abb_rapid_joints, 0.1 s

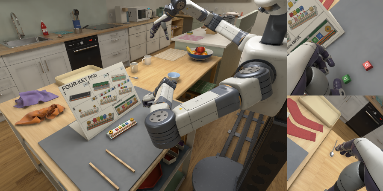R joints 108 29 -76 87 -106 93 -125, 615 -108 402, 0 0 -100, 100 0 0, 96, tips 15 -12 123, 21 106 124, 4 106 125, -13 107 122, -28 104 102. L joints 66 55 -84 123 36 -70 69, 501 173 59, 0 0 -100, -99 12 0, 16, tips 17 -26 107, 17 -69 108, 7 -43 74, -10 -40 66, -21 -39 60. Torso joints 626. Base. Camera 99 828 633, 49 -70 -53, -83 -56 -3
T_ROB_R: MoveAbsJ [108.5,29.2,-76.5,86.5,-106.4,93.1,-125.0], vmax, fine, tool0;
T_ROB_R: g_MoveTo 96.0;
T_ROB_R: Set_thumb [14.9,-12.0,123.1];
T_ROB_R: Set_index [21.1,105.6,124.2];
T_ROB_R: Set_middle [3.9,106.3,125.3];
T_ROB_R: Set_ring [-12.5,106.7,121.6];
T_ROB_R: Set_little [-28.2,104.4,102.2];
T_ROB_L: MoveAbsJ [65.6,54.7,-83.6,123.5,36.4,-70.4,68.6], vmax, fine, tool0;
T_ROB_L: g_MoveTo 15.5;
T_ROB_L: Set_thumb [17.2,-25.6,106.6];
T_ROB_L: Set_index [17.3,-68.8,107.9];
T_ROB_L: Set_middle [6.6,-43.3,74.1];
T_ROB_L: Set_ring [-10.0,-40.0,65.8];
T_ROB_L: Set_little [-21.1,-39.5,59.6];
Set_torso [626.1];
Set_base [0.0,0.0,0.0];

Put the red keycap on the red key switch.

T_ROB_R: MoveAbsJ [108.4,29.2,-76.5,86.6,-106.4,93.1,-124.9], vmax, fine, tool0;
T_ROB_L: MoveAbsJ [63.7,47.0,-84.2,124.2,31.9,-77.7,75.2], vmax, fine, tool0;
T_ROB_L: g_MoveTo 15.9;
T_ROB_L: Set_thumb [17.2,-25.7,106.6];
T_ROB_L: Set_index [17.3,-68.7,107.8];
T_ROB_L: Set_middle [6.6,-43.3,74.2];
T_ROB_L: Set_ring [-10.0,-39.9,65.7];
T_ROB_L: Set_little [-21.7,-39.3,59.0];
